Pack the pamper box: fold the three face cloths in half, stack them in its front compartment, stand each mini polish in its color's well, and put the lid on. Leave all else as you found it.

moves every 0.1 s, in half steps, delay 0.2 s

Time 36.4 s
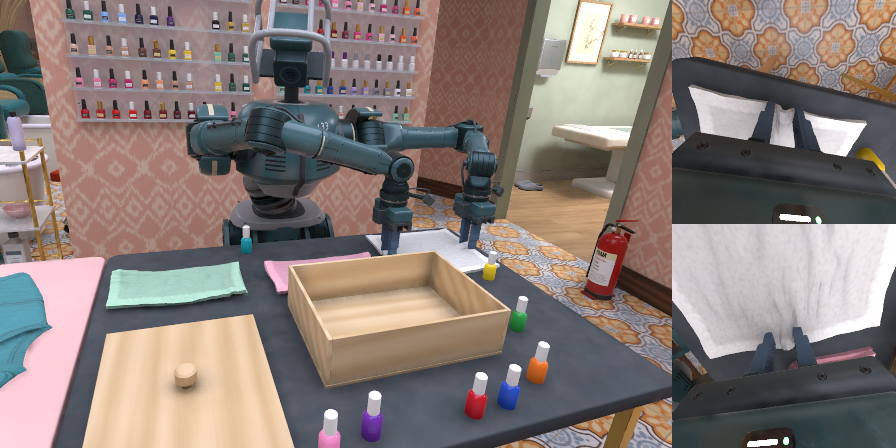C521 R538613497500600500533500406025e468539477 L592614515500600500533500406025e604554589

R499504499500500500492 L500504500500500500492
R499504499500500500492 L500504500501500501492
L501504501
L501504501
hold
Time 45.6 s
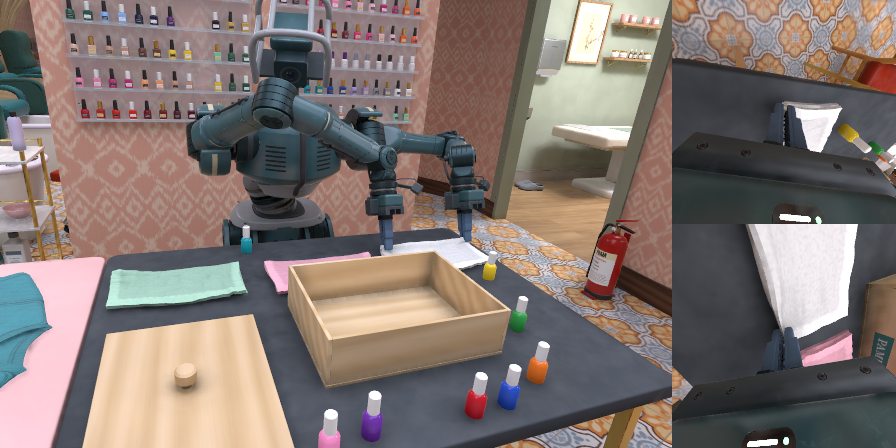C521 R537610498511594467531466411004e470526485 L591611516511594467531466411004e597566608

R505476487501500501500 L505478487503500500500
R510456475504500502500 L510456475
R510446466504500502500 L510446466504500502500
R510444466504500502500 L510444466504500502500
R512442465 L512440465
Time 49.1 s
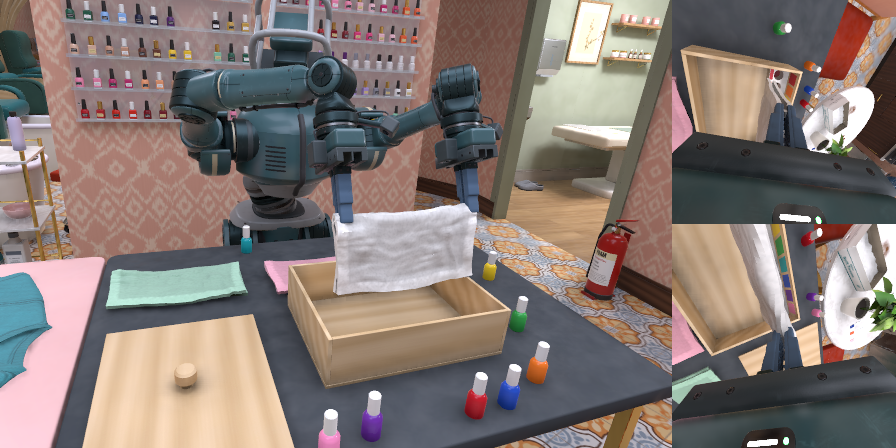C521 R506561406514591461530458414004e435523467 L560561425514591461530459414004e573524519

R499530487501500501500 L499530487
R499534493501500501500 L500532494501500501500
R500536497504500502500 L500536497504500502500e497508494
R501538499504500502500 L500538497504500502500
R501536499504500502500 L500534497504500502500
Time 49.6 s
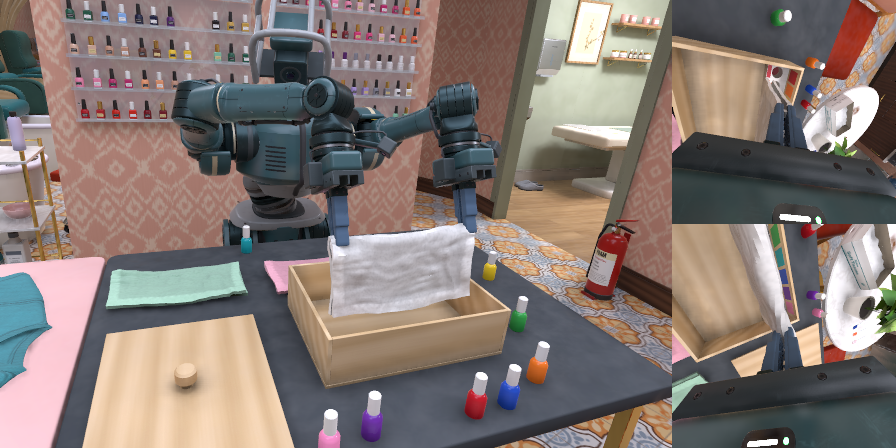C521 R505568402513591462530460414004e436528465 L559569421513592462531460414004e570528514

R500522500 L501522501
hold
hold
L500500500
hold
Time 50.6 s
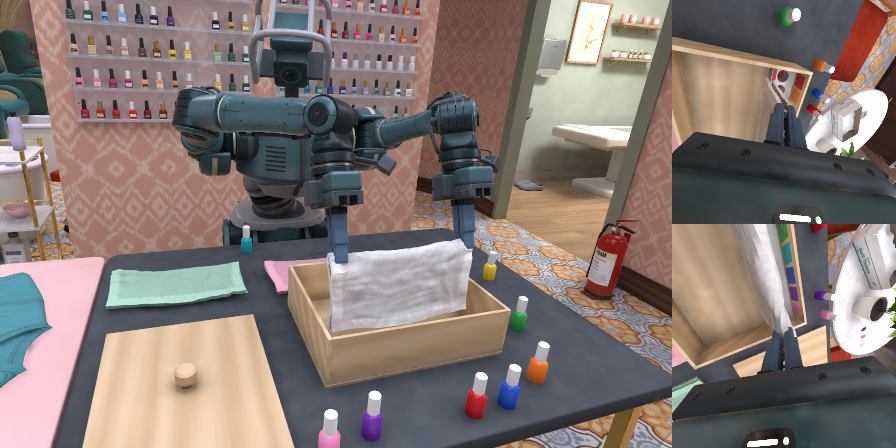C521 R505574402512593464531462413004e437531464 L559575421512593464531462413004e570530513

hold
hold
hold
hold
hold
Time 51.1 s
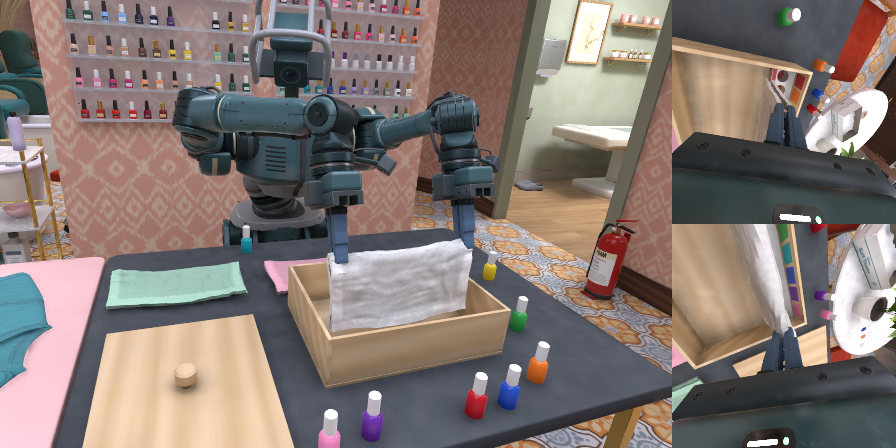C521 R505574402512593464531462413004e437531464 L559575421512593464531462413004e570530513

hold
hold
hold
hold
hold
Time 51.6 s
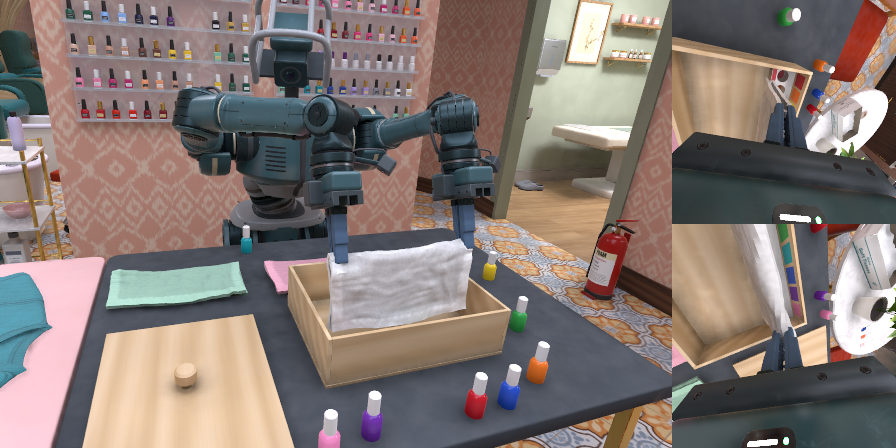C521 R505574402512593464531462413004e437531464 L559575421512593464531462413004e570530513

R500502500 L500502500
R499520501504500502500 L500520497504500502500
R500538503507500502500 L502538496507500502500
R500544503507500502500 L502544493507500502500
R500536503506500503500 L503536497504500502500
R498528504504500502500 L500530503504500502500
R498528507504500502500 L498526507504500502500
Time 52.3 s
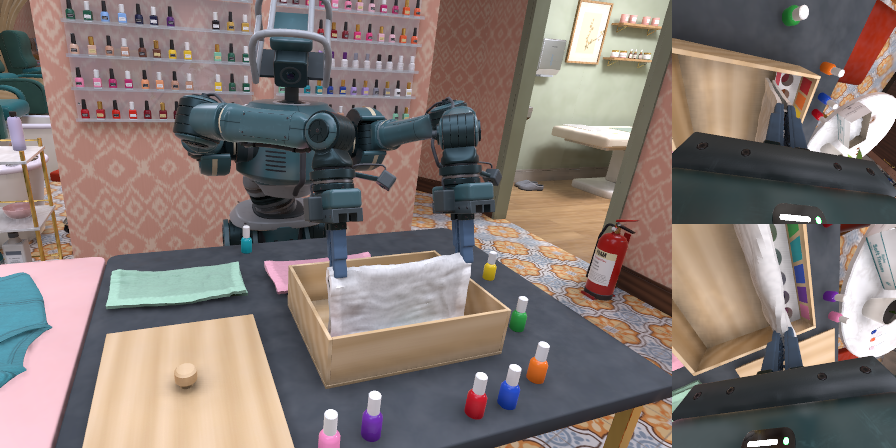C521 R505581403511594468531466411004e438534463 L559582420511594468531466411004e568533511

R494524514504500502500 L494522514507500502500
R492520521506500500500 L492520521
R490518525507500502500 L493518525504500502500
R492518527 L492516527504500502500
R493520528506500503500 L490518528506500503500
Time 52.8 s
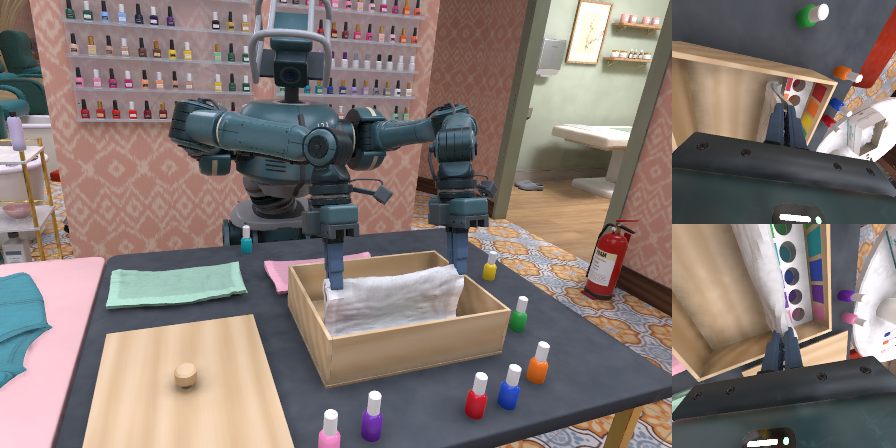C521 R504587406510595472531470410004e436536462 L558588423510595472532470410004e570536511

R489518526506500503500 L490518528507500502500
R489520526507500502500 L492520527
R492522527 L490520525504500502500
R492522527504500502500 L492522524506500503500
R490522525506500503500e489498499 L492524524507500502500
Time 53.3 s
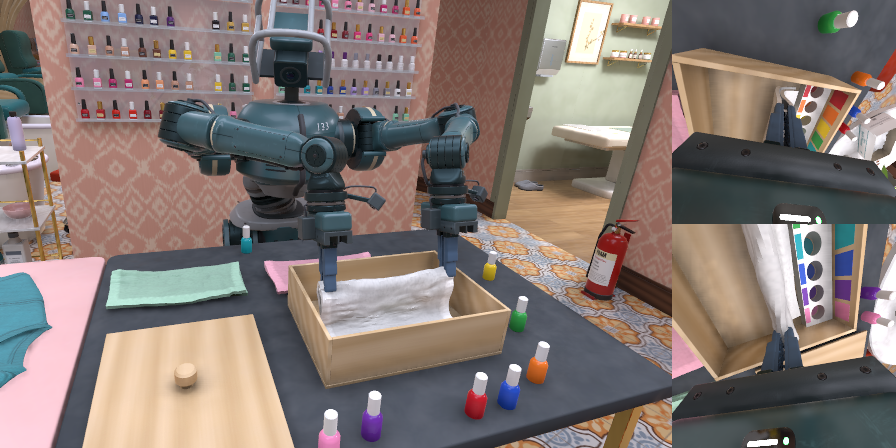C521 R502592413508597476532475409004e431536461 L556593430509597476532474409004e574536514

R490524522507500502500e490500498 L492524524507500502500
R493524522507500502500 L492524524507500502500
R492526521507500502500 L493526522506500503500
R492528521508500503500 L493528520506500503500
R492528521 L493526520507500502500
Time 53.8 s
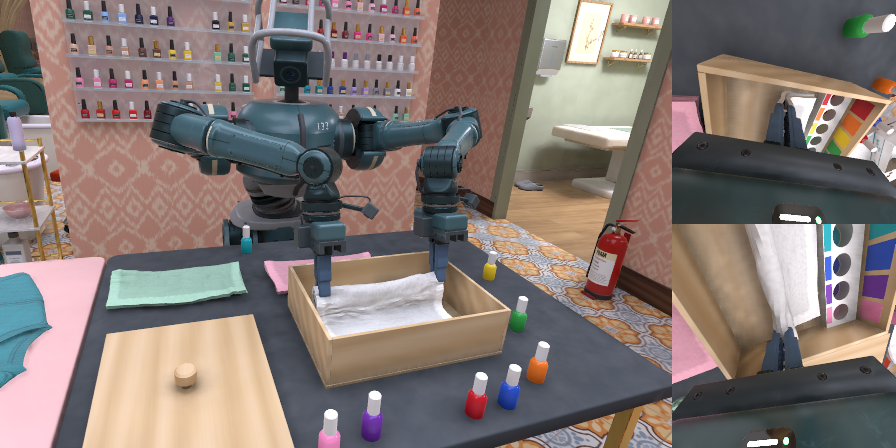C521 R500598419507598481532479408004e428537460 L553599437507598481533480408004e577537516

R493526520506500503500 L492526521507500502500
R493524520507500502500 L493526520507500502500
R493524520507500502500 L495524518506500503500
R493524520504500502500 L495524518506500503500
R494522517504500502500 L494520517504500502500
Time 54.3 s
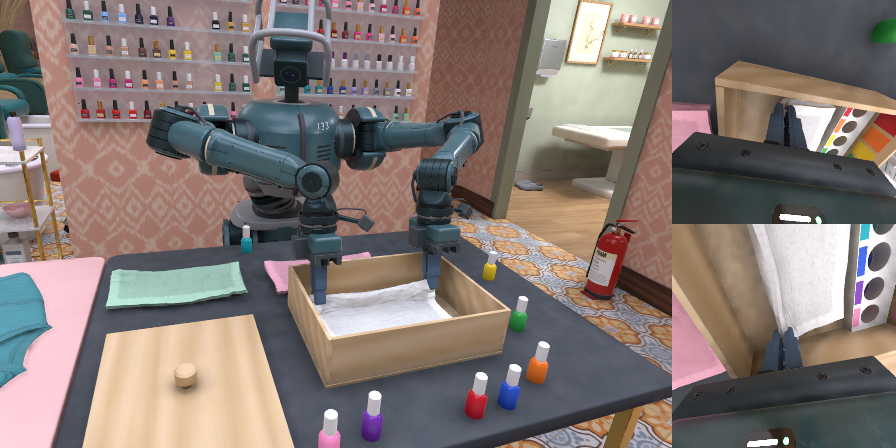C521 R498605424505599486533485407004e426539460 L552606442505599486533485407004e579540517

R497514511 L497514511
hold
L500500500
hold
hold
hold
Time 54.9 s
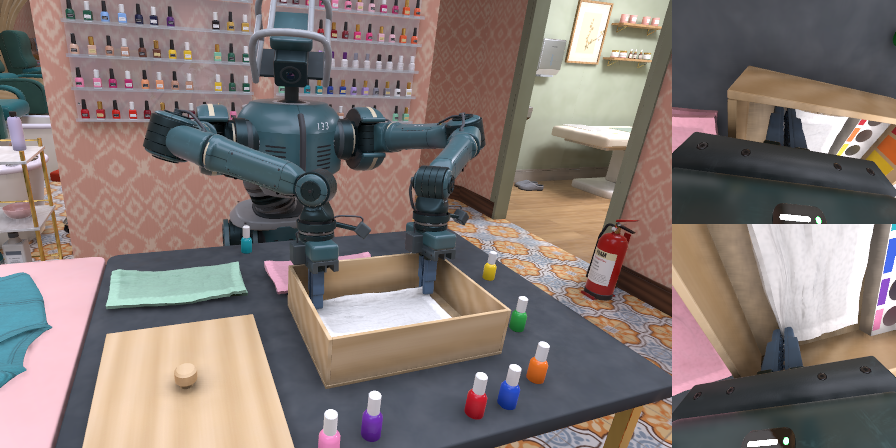C521 R497609427504599488533488406004e425541459 L551609445504599488533488407004e580541518

R500498500500500500520 L500498500500500500520
hold
R500496500 L500496500
R500492500 L500492500
R500482500501500501500 L499484501503500500500
R500472503504500502500 L498472504504500502500
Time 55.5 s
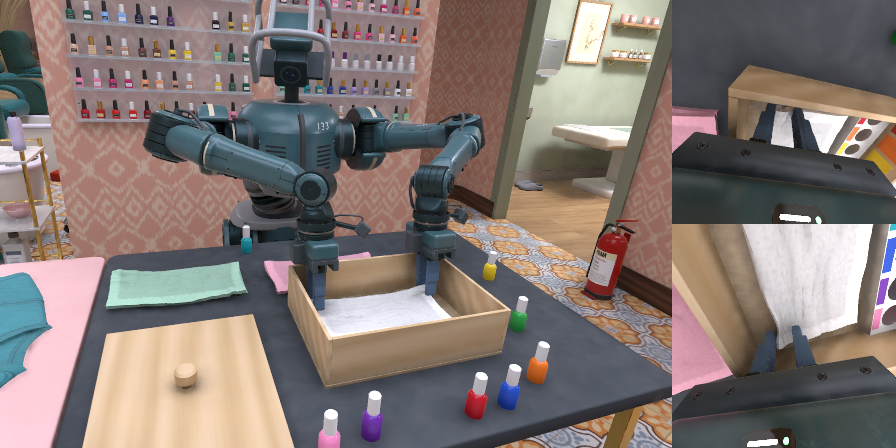C521 R497608427504599488533487406024e425541459 L551609444504599488533488407024e580541518

R498450504 L498450504
R500430503503500500500 L500428503503500500500
R499416501503500500500 L499416501503502500500e488460505
R500422500 L497422503e487462504
R500450500501500501500 L500450503501500501500
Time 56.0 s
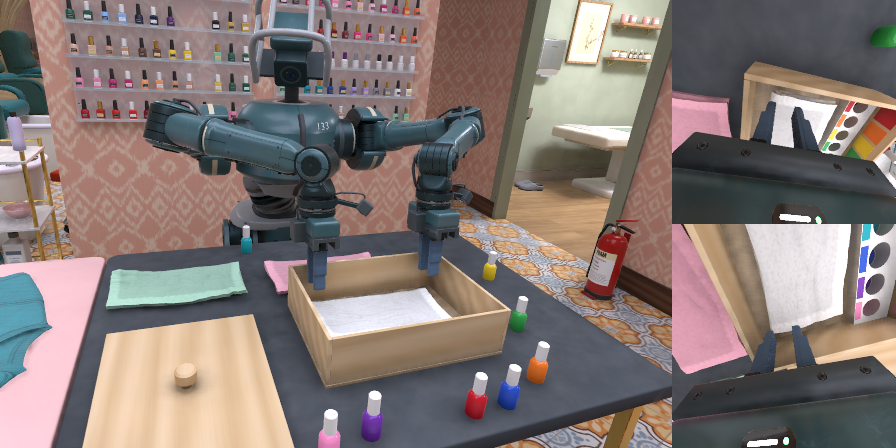C521 R497596428504599491533490406024e425537460 L550596445503600491533490406024e579537518

R501480501
L501500499
hold
R497500506500500500512 L497500506500500500512
R481494533 L480494537
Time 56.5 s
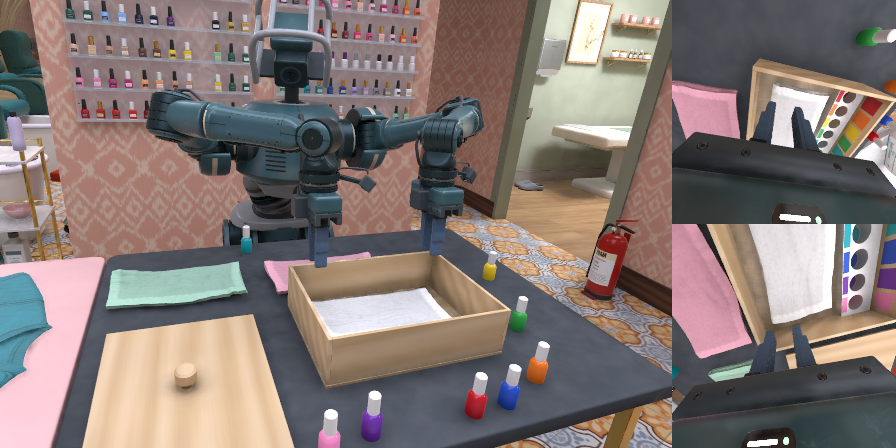C521 R497587428503600492533491406024e426532462 L550588445503600491533491406024e578532519

R464488562e444476507 L463488569
R455490576e436474510 L455488581
R457498572e441482510 L457496577
R459508567e446490509 L458508570501500499500
R459514567e449494509 L460516569
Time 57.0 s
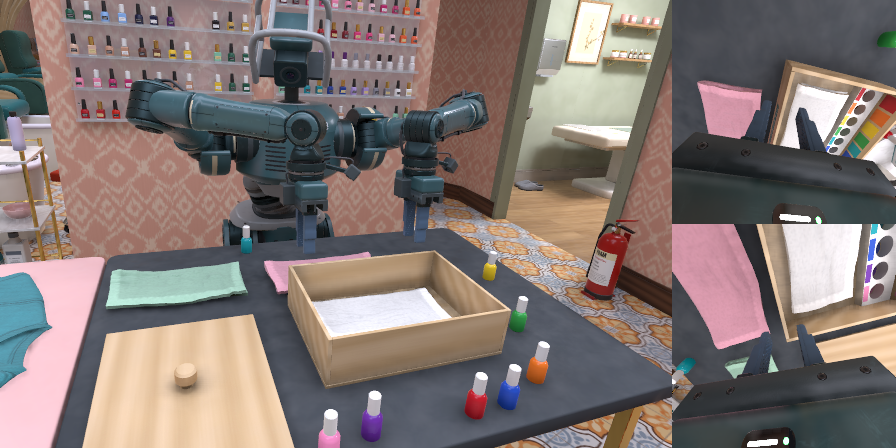C521 R489586440503600491533490406036e416528463 L543586459503600491533491406036e582529525

R454522571 L457522572
R454528574 L457530574
R454534574 L455534573
R457538569 L459538567e503498506
R466538555 L468538554
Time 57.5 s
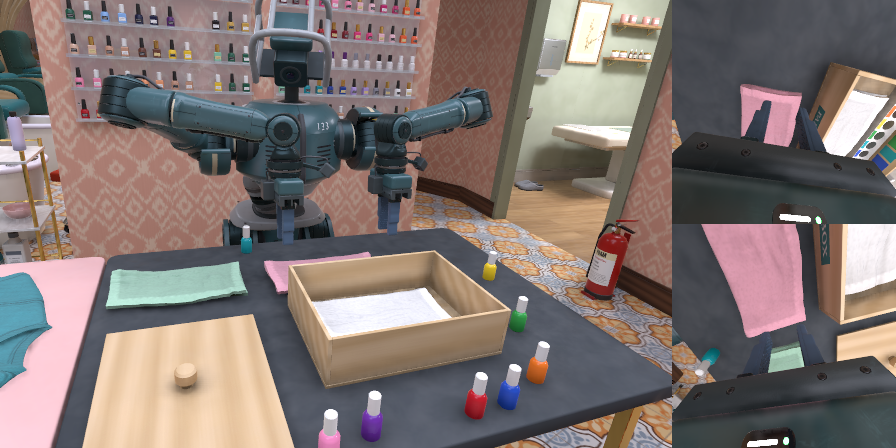C521 R478591459503600491533490406036e403527465 L532591478503600491533491406036e586527531

R474538543503500500500 L475538541500500500500
R482538530 L482538530
R486534523e494506500 L486534523
R492520512 L492520512
hold
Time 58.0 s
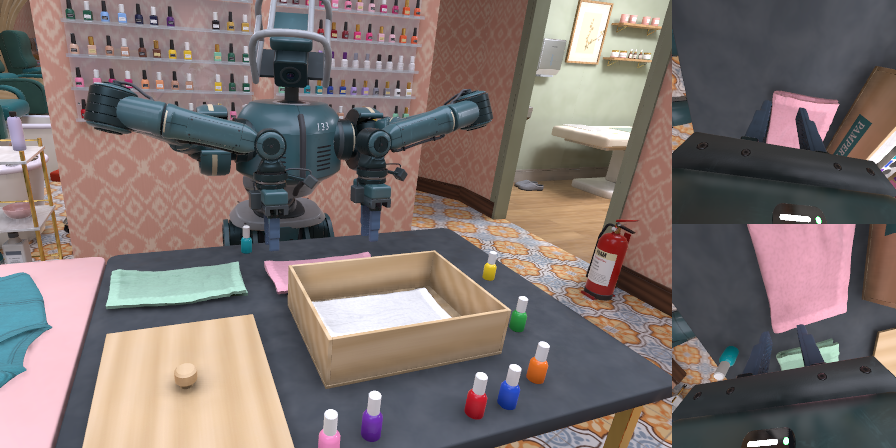C521 R470601471503600492533491406036e396531466 L524601490503600491533491406036e586528531

hold
R500500500
R500502500 L499502499
R498514504 L497514500
R498528507 L493528501
R497534508 L491534502
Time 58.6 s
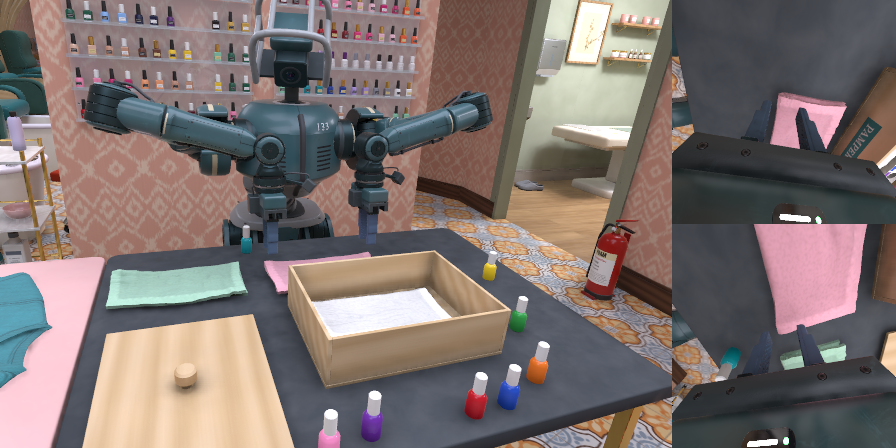C521 R470603472503600492533491406036e396531466 L524603491503600492533491406036e586529530

R498532507 L491534502
R498526504 L494528503
R500522503 L497520500
R500518500 L500516500
R500516500 L500516500
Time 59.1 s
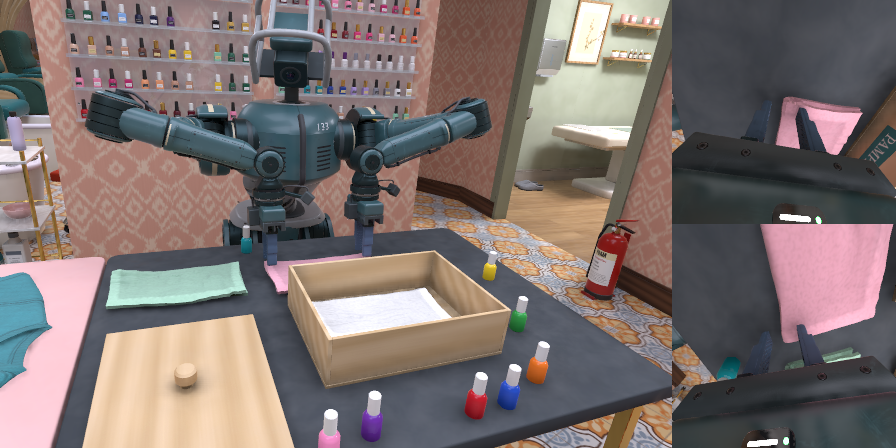C521 R469610473503600492533491406036e397534465 L522611491503600492533491406036e585533526

hold
L500504500
hold
hold
R503500486500500500464 L506500486500500500464
R508500473 L510500475e499498499
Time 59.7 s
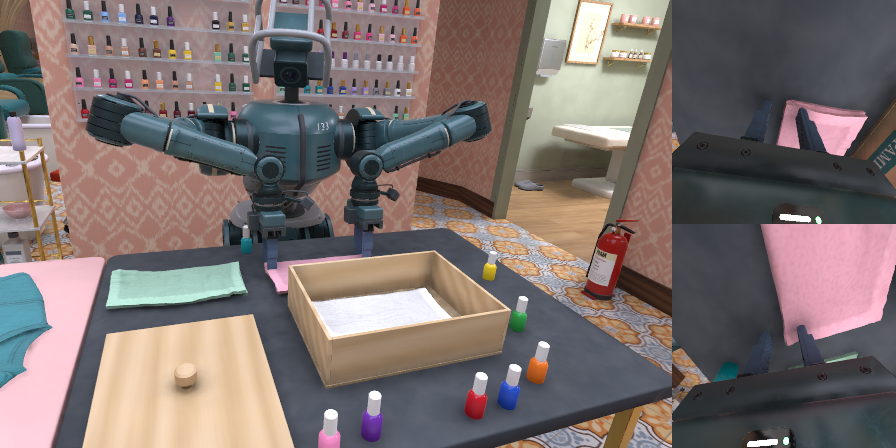C521 R469613473503600492533491406036e397536464 L522613491503600492533491406036e585534525

R507500478 L507500478e497496497
hold
hold
hold
hold
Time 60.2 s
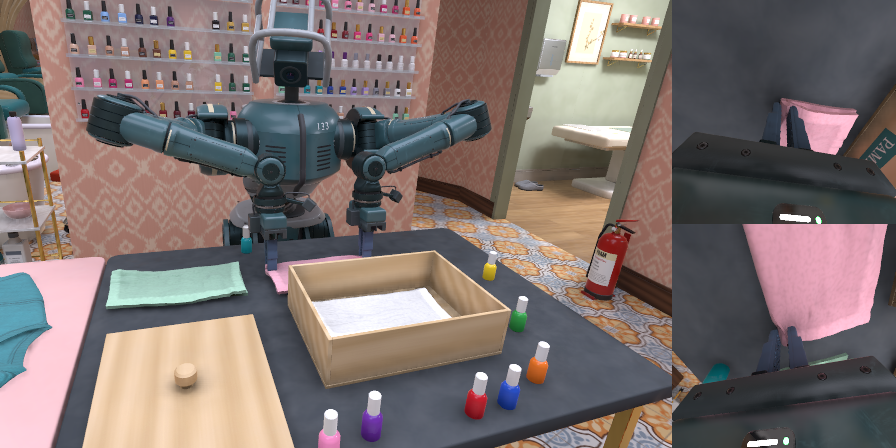C521 R470612470503600492533491406008e398536464 L523613488503600492533491406006e584534525

L501502499
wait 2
R503482492497500500500 L505480490497500500500
R508460485494500497500 L506458483496500498500
R509446481493500498500 L508444479493500498500
R508442476493500498500 L508440476492500497500
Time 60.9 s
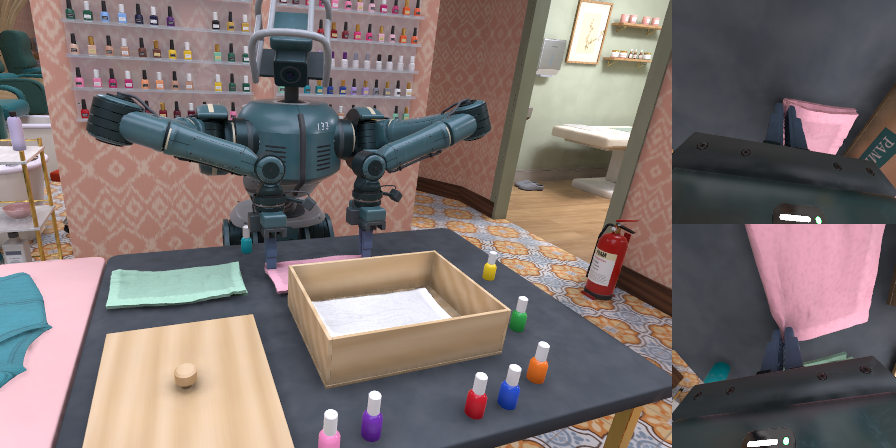C521 R470611469503600491533491406004e397535464 L523612487503600491533491406004e585533526

R510442472493500498500e498470513 L511440474492500497500
R511442468492500497500 L513440469494500497500
R514440468492500497500 L513440467493500498500
R514438465492500497500 L514440465492500497500e494472511
R514440465492500497500 L516440467492500497500
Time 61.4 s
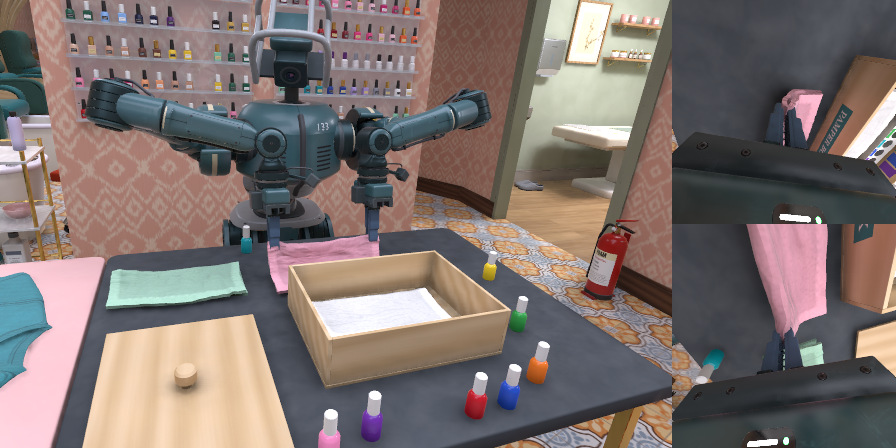C521 R473596463505599485533484407004e396529467 L526597481505599485532484407004e585527529

R516440467492500497500 L516440467492500497500
R517442468493500498500 L516440470492500497500
R518438470493500498500 L517438471492500497500
R518438473493500498500 L518438475
R520438474492500497500e517474509 L518440475494500497500
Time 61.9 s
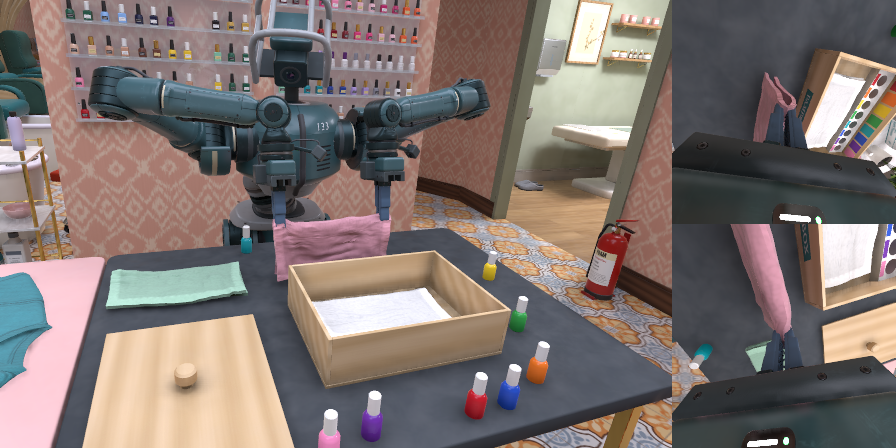C521 R477580454508597479532477408004e398523469 L530581472507597478532477408004e583522532

R521444473492500497500e519474509 L521444473493500498500
R521448467493500498500 L524450467493498498500
R527460459493500498500 L527460459492498497500
R532470449492500497500 L531470450492500497500
R535480444490500498500 L534478445492500497500e491498490
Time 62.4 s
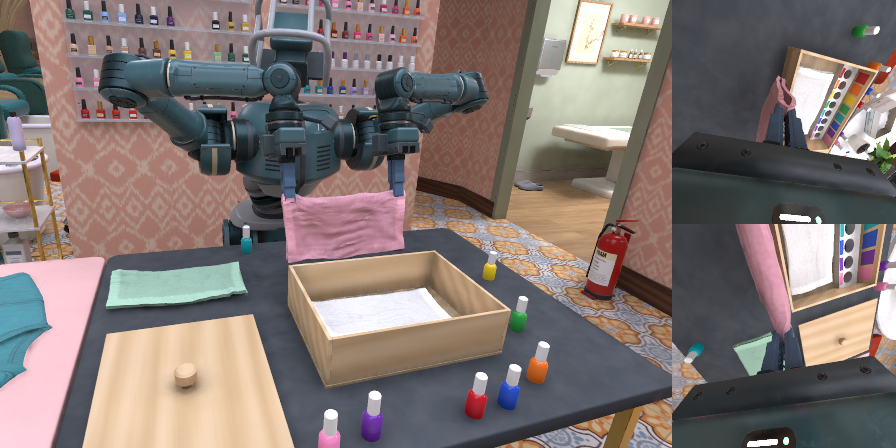C521 R482565447510596473532471410004e402518470 L535566464509596473532472410004e582518533

R538486441490500498500 L537484442492500497500e489500488
R537488439492500497500 L537488439492500497500e489502485
R534490439492500497500 L537492439492500497500
R531492442492500497500 L534494442493500498500
R528496445 L528496445493500498500
